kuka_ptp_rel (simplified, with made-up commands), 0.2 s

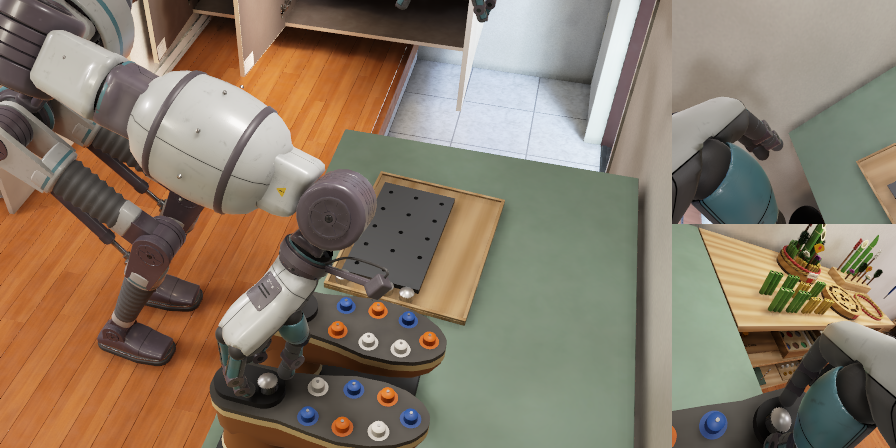R joints -1 130 11 71 103 -98 131, 672 -756 197, 0 0 -100, -73 -69 0, 18, tips 21 31 153, 23 85 155, 9 54 91. L joints 142 27 -76 100 72 -97 70, 761 -24 346, 0 0 -100, -100 0 0, 119, tips 22 14 152, 30 -130 154, 6 -130 154. Torso joints 270. Base. Camera 921 -1332 1052, -19 70 -69, 97 26 0

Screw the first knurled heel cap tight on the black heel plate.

R: PTP_REL {A1 -0.17, A2 0.07, A3 0.06, A4 -0.13, A5 0.05, A6 0.01, A7 -0.03}
R: GRIP(13.8)
R: SET_thumb({thumb_x -0.1, thumb_y 3.5, thumb_z 0.0})
R: SET_index({index_x 0.1, index_y -2.7, index_z -0.1})
R: SET_middle({middle_x -0.3, middle_y -0.9, middle_z 0.8})
L: PTP_REL {A1 -0.05, A2 -0.01, A3 -0.03, A4 -0.09, A5 -0.02, A6 0.06, A7 -0.07}
